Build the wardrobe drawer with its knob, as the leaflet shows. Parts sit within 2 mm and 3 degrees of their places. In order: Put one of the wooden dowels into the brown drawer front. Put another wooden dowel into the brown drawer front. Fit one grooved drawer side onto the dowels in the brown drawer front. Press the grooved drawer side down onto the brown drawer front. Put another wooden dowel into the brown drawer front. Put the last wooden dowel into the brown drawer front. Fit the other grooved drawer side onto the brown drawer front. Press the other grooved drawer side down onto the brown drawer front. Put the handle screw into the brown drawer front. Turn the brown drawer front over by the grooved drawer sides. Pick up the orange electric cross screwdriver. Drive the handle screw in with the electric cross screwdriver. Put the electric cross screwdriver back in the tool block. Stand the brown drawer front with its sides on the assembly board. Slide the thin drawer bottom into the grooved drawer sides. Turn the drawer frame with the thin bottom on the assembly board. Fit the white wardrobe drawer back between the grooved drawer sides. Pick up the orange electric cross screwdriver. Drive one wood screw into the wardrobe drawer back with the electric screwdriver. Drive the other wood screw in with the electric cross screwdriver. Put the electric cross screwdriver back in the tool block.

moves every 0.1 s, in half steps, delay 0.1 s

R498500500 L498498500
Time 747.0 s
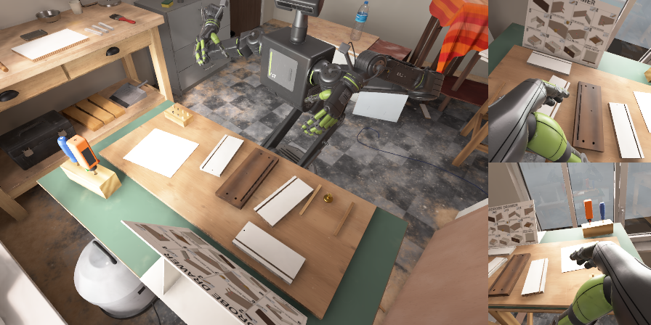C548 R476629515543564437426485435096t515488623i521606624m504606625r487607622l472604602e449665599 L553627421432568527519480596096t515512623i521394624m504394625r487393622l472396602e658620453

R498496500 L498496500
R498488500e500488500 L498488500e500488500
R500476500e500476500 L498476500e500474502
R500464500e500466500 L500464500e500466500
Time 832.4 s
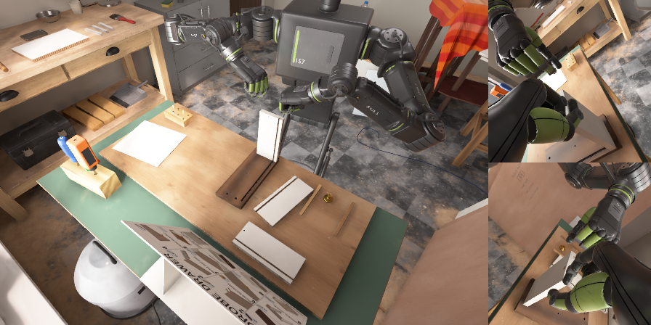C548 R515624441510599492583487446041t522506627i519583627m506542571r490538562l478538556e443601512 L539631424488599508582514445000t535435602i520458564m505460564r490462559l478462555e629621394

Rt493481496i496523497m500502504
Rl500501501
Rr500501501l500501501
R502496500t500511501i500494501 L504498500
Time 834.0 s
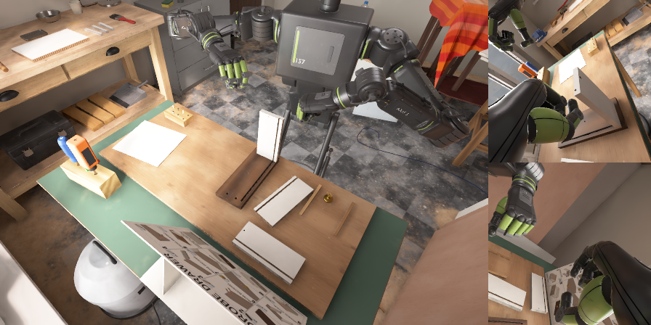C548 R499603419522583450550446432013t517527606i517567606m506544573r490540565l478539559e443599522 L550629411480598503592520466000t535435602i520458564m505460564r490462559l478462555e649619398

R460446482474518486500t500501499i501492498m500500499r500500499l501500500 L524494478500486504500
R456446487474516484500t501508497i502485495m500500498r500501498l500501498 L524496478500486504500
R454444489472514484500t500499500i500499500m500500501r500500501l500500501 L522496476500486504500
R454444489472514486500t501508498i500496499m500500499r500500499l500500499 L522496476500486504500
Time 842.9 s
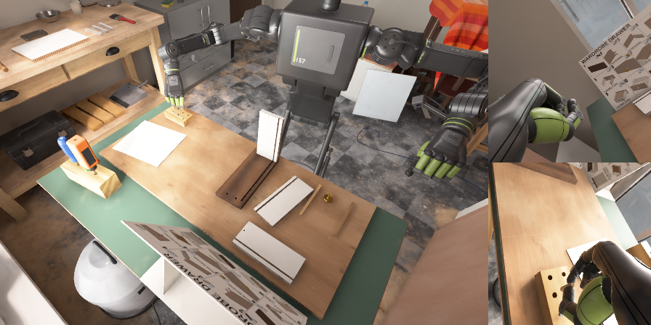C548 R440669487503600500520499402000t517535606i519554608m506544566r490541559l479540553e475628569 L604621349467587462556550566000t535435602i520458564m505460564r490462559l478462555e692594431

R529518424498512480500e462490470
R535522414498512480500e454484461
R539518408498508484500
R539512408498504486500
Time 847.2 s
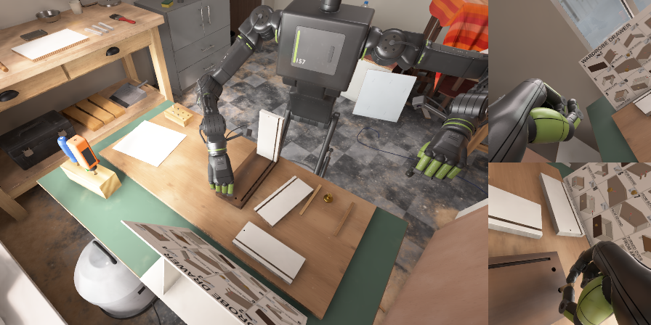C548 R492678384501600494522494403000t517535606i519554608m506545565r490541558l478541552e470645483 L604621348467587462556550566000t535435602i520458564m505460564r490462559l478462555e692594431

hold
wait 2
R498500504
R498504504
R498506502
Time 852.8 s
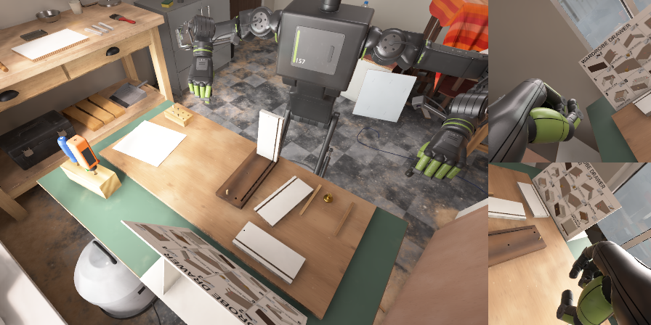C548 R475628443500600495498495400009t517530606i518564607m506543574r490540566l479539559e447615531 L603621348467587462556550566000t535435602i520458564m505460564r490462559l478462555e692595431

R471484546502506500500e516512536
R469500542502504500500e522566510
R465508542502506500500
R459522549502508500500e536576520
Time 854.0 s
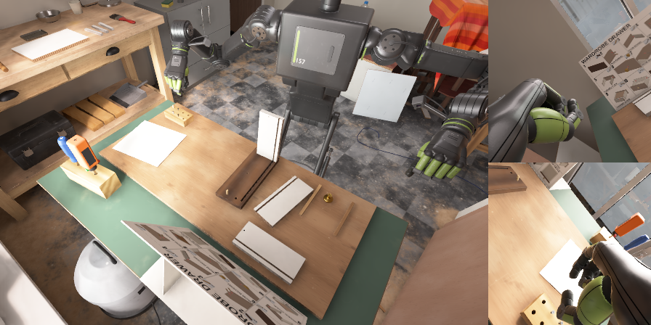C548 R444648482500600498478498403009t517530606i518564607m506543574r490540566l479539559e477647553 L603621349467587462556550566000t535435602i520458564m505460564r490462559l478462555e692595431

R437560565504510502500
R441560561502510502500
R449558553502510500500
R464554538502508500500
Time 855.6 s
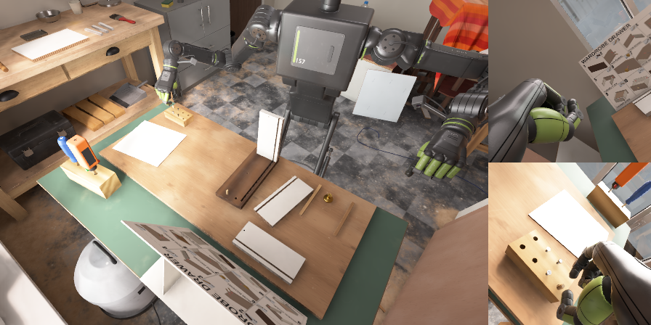C548 R426673500500600500468500405009t517530606i518564607m506543574r490540566l479539559e490654558 L603621349467587462556550566000t535435602i520458564m505460564r490462559l478462555e692595431

hold
R498502500
R498506500
R500512500
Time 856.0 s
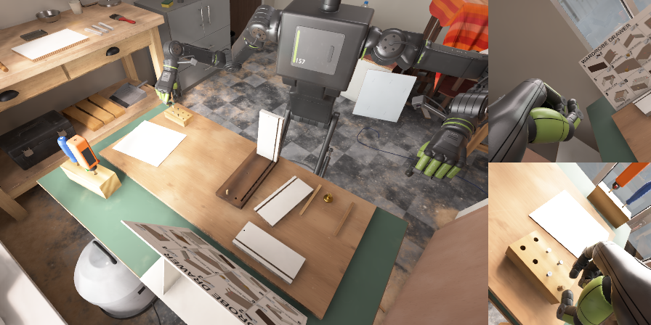C548 R427673499500600500468500405009t517530606i518564607m506543574r490540566l479539559e490654558 L603621349467587462556550566000t535435602i520458564m505460564r490462559l478462555e692595431

R500518500502500502500
R498520500
R498518498
R500514498
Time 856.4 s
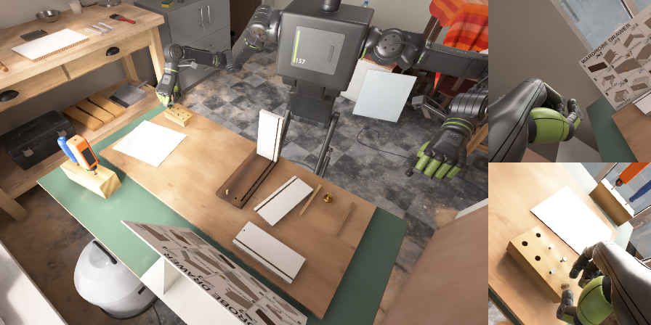C548 R426678499499600500468500405009t517530606i518564607m506543574r490540566l479539559e492655557 L603621349467587462556550566000t535435602i520458564m505460564r490462559l478462555e692595431

R500508500
R498504500
hold
R500498500
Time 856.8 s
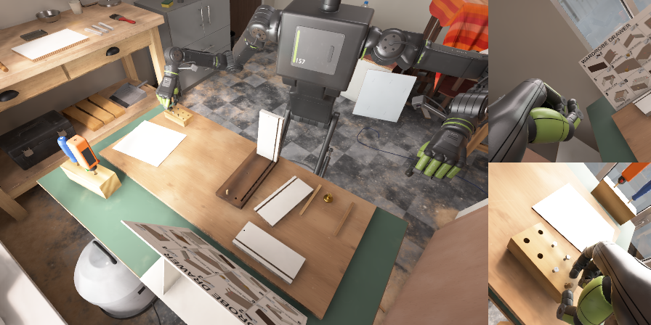C548 R426679499499600500468500405009t517530606i518564607m506543574r490540566l479539559e492655557 L603621349467587462556550566000t535435602i520458564m505460564r490462559l478462555e692595431

hold
Rt500505500i500496500
hold
Ri500495500
Ri500495500
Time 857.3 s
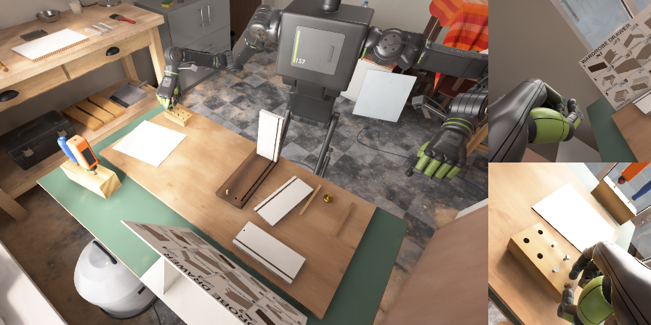C548 R426679499499600500468500405004t517533607i518561608m506543574r490540566l479539559e492655557 L603621349467587462556550566000t535435602i520458564m505460564r490462559l478462555e692595431

Rt500501500i500495500
Rt500501500i500495500
Rt500502500i500495500
Rt500499499i500499499
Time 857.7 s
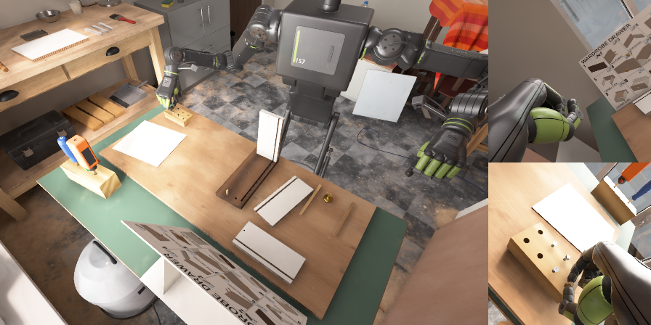C548 R426679499499600500468500405000t517535607i519556608m506543574r490540566l479539559e492655557 L603621349467587462556550566000t535435602i520458564m505460564r490462559l478462555e692595431

Rt501502498i501498498m500500498r500500498l500501499
Rm500500497r500500497l501500497
Rt501504498i501497498m500500497
R500494500i500497499m500500497r500500497l501500497
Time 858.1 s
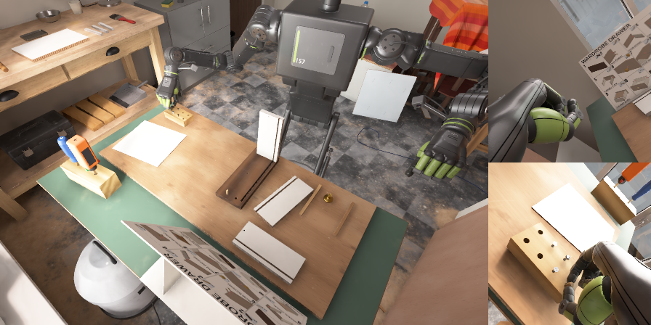C548 R426679499499600500468500405000t518535606i519555607m507543572r490540564l479539558e492655557 L603621349467587462556550566000t535435602i520458564m505460564r490462559l478462555e692595431

R500486500t500503499m500500497r500500497
R500474500m500500497l500500498
R500466500i501496499m500500497r500500497l500500498
R504456492498500498500m500500497l500501498
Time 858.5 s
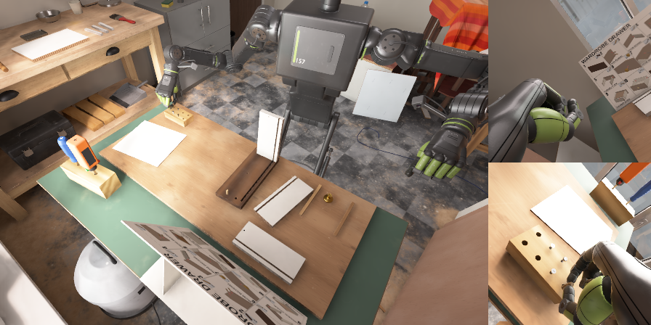C548 R426676499499600500468500405000t518536606i519555608m507543568r490540561l479539555e490654558 L603621349467587462556550566000t535435602i520458564m505460564r490462559l478462555e692595431

R512450478
R527458456t500504499i500496498m500501498r500501498l500501499
R539474434
R547488419
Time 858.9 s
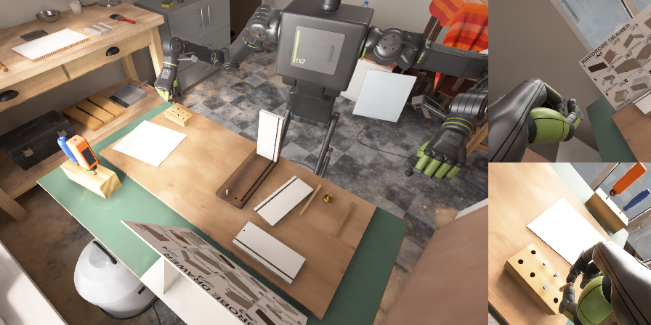C548 R430667492500600500468500405000t517536606i519554608m507544565r490541558l479540553e486653556 L603621349467587462556550566000t535435602i520458564m505460564r490462559l478462555e692595431

R553496411r499501499l500501499
R555498409e489514460
R555500409e485516454
R555500409e481512452
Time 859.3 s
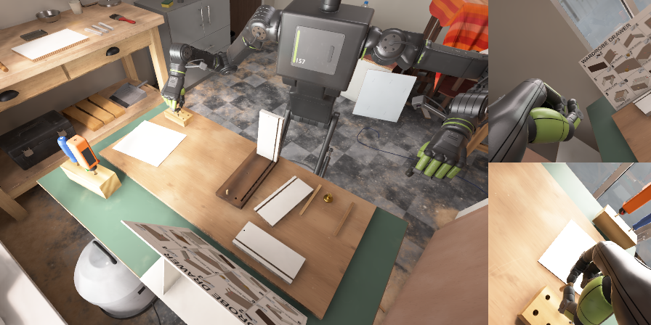C548 R441666475500600500468500405000t517536606i519554608m507544565r490542557l478541552e484655550 L603621349467587462556550566000t535435602i520458564m505460564r490462559l478462555e692595431

R555500411e479512446
R555498411
R555500411
R555498409
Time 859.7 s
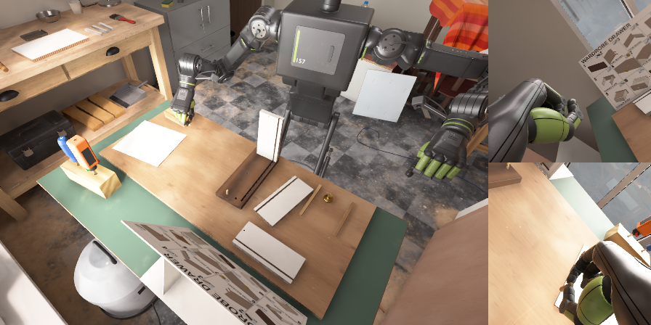C548 R454666452500600500468500405000t517536606i519554608m507544565r490542557l478541552e478658534 L603621348468587462556550566000t535435602i520458564m505460564r490462559l478462555e692595431

R555500411
R555500411
R555500411
R555498411
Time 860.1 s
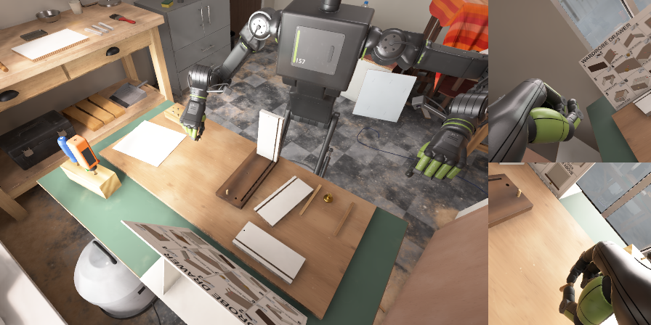C548 R467667432500600500467501405000t517536606i519554608m507544565r490542557l478541552e478660514 L603621348468587462556550566000t535435602i520458564m505460564r490462559l478462555e692595431

R555498411
R555498413
R555498413498500502500
R555500413
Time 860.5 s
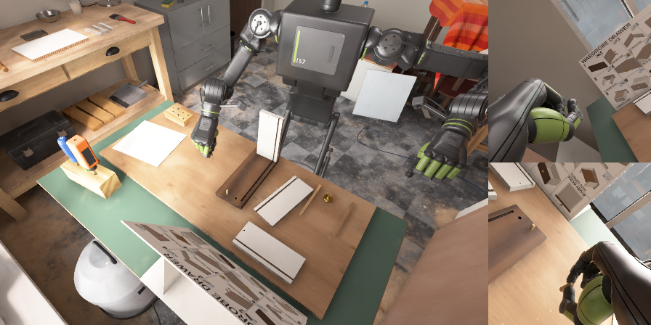C548 R479667411500600501467501405000t517536606i519554608m507544565r490542557l478541552e483660494 L603621348467587462556550566000t535435602i520458564m505460564r490462559l478462555e692595431

R555500413
R553498413
R551500415e519472430
R545506427e497464444
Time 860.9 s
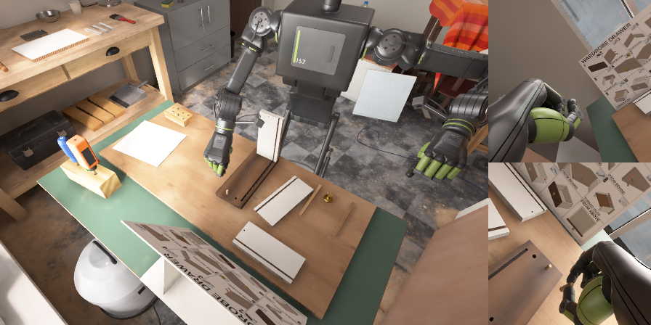C548 R490667394500600500467500405000t517536606i519554608m507544565r490542557l478541552e489658481 L604621348467587462556550566000t535435602i520458564m505460564r490462559l478462555e692595431

R535516442e489466460
R520528466e488478482
R508534486e494496500
R500530498
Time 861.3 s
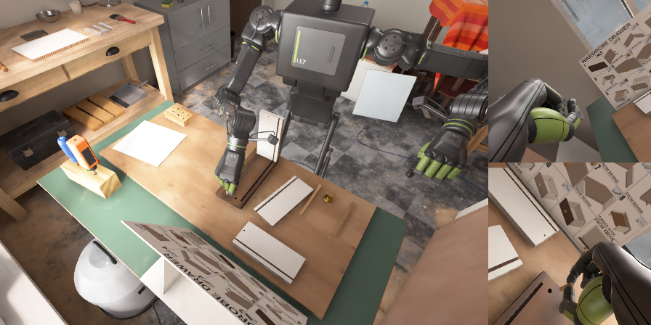C548 R498672380500600501467500406000t517536606i519554608m507544565r490542557l478541552e487651472 L604621348467587462556550566000t535435602i520458564m505460564r490462559l478462555e692595431

R498522504
R498510504
hold
hold
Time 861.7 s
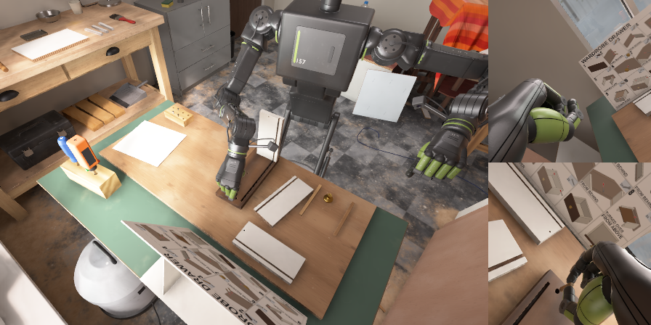C548 R498676379500600500467500406000t517536606i519554608m507544565r490542557l478541552e488652473 L604621348467587462556550566000t535435602i520458564m505460564r490462559l478462555e692595431

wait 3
R498496504
Rt502503499i501496497r500501500
R500498504
hold
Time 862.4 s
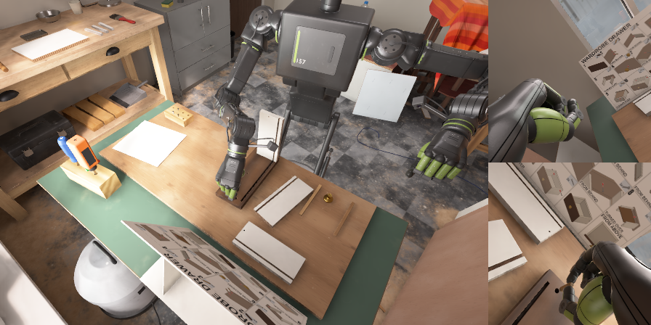C548 R498675380500600500467500406000t518535606i519554608m507544565r490542557l478541552e487652473 L604621348467587462556550566000t535435602i520458564m505460564r490462559l478462555e692595431

hold
R500500502498500500500
R500504504496500500500
R500508504494500502500
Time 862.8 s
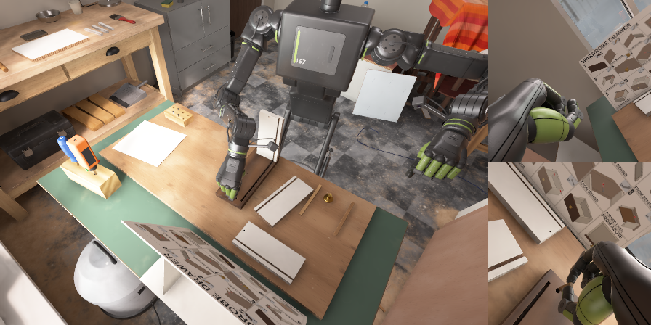C548 R498676380500600499467499406000t518535606i519554608m507544565r490543557l478541552e488653473 L604621348467587462556550566000t535435602i520458564m505460564r490462559l478462555e692595431

R500510504494498502500
R500510504496498502500
R498510502496500502500
R498508502
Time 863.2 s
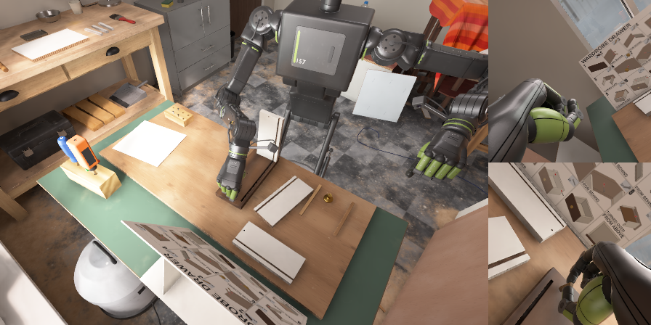C548 R498679380499600495468495405000t518535606i519554608m507544565r490543557l478541552e488654476 L604621348467587462556550566000t535435602i520458564m505460564r490462559l478462555e692595431

R500506502
R500504504
R500504504
hold
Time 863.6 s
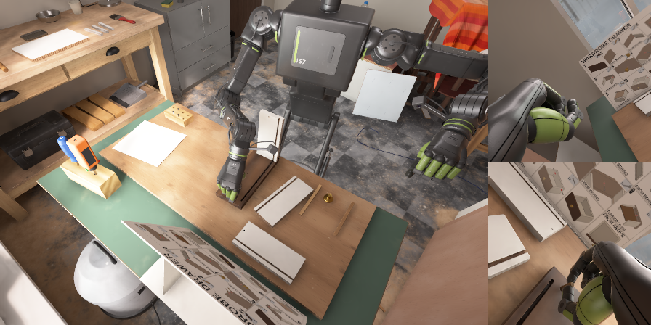C548 R498680380498600494468494406000t518536606i519554607m507544565r490543557l478541552e488655477 L604621348467587462556550566000t535435602i520458564m505460564r490462559l478462555e692595431

hold
Rt500506498i501494497l500500501
Rt501514493i503487492m500500501r500499501
Rt502522486i504480485
Rt503525483i505478482m500500499r500500499l501500500
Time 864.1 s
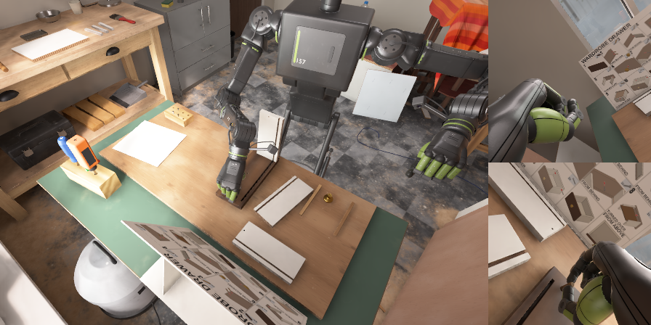C548 R498680380498600494468494406000t518536606i519554607m507544565r490542558l478541553e488655477 L604621348467587462556550566000t535435602i520458564m505460564r490462559l478462555e692595431

R500506504l501500499
R500508504i505477481m500501498r500501498
R500512504
R500518504r500501499l500501499
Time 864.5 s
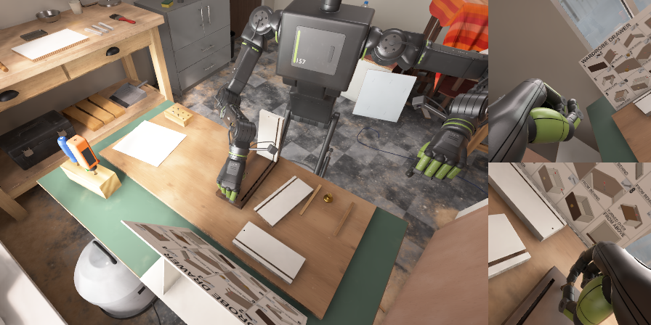C548 R498680380498600494468494406000t518536606i519554607m507545564r490542557l479541552e488655477 L604621348467587462556550566000t535435602i520458564m505460564r490462559l478462555e692595431

R500522504
R500524504
R500528504
R500530504
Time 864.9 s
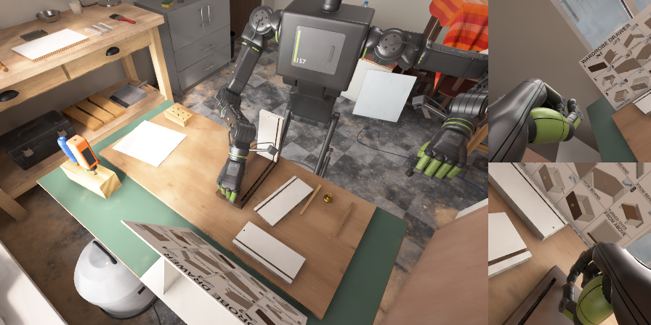C548 R498681380498600493468493406000t518536606i519554607m507545563r490543556l478542551e488656477 L604621349467587462556550566000t535435602i520458564m505460564r490462559l478462555e691595431

R500530504
R500530504
hold
hold
R500524504t501514492i502487492
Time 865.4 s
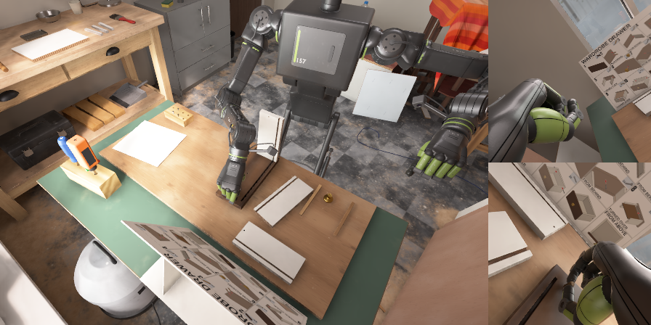C548 R498682380498600493468493406000t518536606i519554607m507545563r490543556l478542551e488656478 L604621349467586462556550566000t535435602i520458564m505460564r490462559l478462555e692595431

R500520504t500500501i500499500
R500514502502500500500t500498500i500502500
R500502502500500500500t500495501i499504500
R498490504498500500500t500492502i498509500m500499503r500499502l500499501
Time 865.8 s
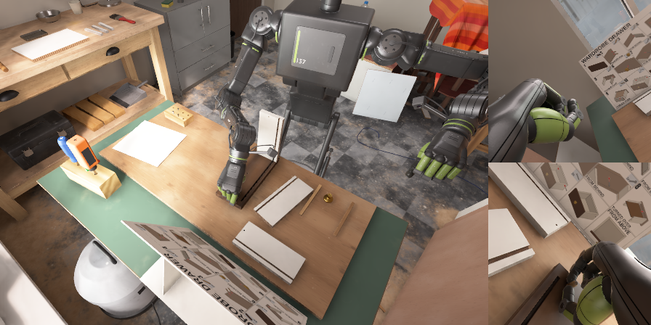C548 R498683379498600494468494406002t518534606i519556607m507545563r490543556l478542551e489656478 L604621348467587462556550566000t535435602i520458564m505460564r490462559l478462555e692595431

R498488504t500492502m500499506r500500504l501498505
R498484504498500500500t500498500m500498507r500499505l500499503
R498478502m500499507r500499503l501498505
R500466502r500497504l500499504
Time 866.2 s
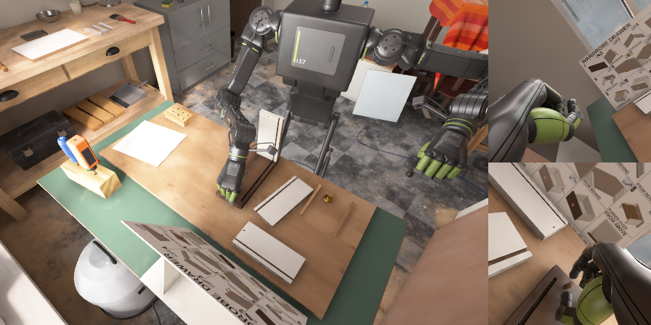C548 R498681380499600493468493406010t518528607i518564607m507543570r490542561l478541555e488656478 L604621348467587462556550566000t535435602i520458564m505460564r490462559l478462555e692595431

R500454500m500500503
R500442500r500499503
R500434502r500500502l501500501
R500444504
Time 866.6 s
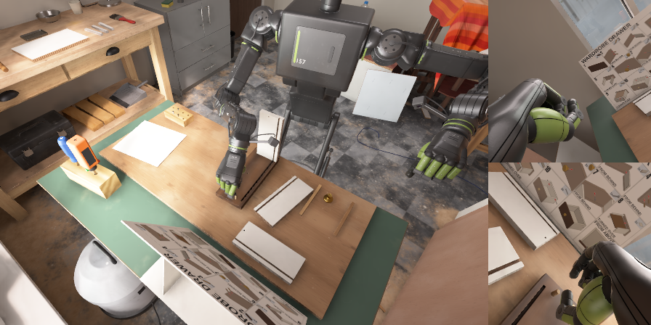C548 R498670379498600493468493406009t518530606i518564607m507543574r490540564l478539558e487654475 L604621348467587462556550566000t535435602i520458564m505460564r490462559l478462555e692595431

R500460502r500500502
R500478502l500500501
hold
hold
